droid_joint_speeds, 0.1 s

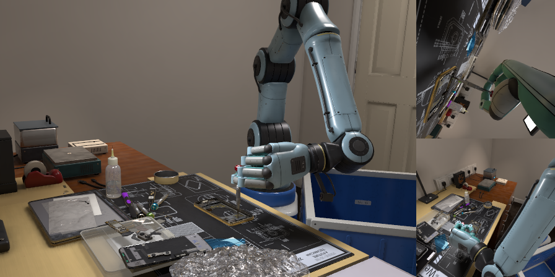R joints -115 3 37 106 95 -85 -118, 296 502 107, 96 -24 -16, 25 97 3, 0, tips 21 45 128, 22 66 130, 8 53 75, -12 51 66, -26 49 60. Camera 180 1314 361, 21 -96 -21, -98 -21 2

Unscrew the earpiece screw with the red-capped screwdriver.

[-0.01, -0.05, -0.01, 0.04, 0.01, -0.01, -0.02, 1.00, 0.000, 0.000, 0.000, 0.000, 0.000, 0.000, 0.000, 0.000, 0.000, 0.000, 0.000, 0.000, 0.000, 0.000, 0.000]
